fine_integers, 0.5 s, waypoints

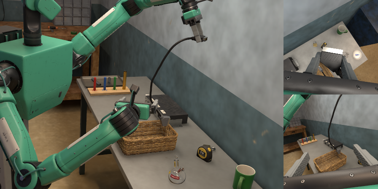R 601 -58 1189, -20 98 -7, 97 21 9, 110. L 693 300 1379, 46 1 -89, 5 -100 2, 47. Camera 1067 -1134 1689, -37 85 -37, 90 43 9
60055,-5818,118904,-10495,-14169,-10971,11000,69297,29992,137893,30441,818,7428,4711

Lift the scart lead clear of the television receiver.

60067,-5869,118895,-10488,-14169,-10977,11000,69365,29873,136815,30447,823,7380,3755
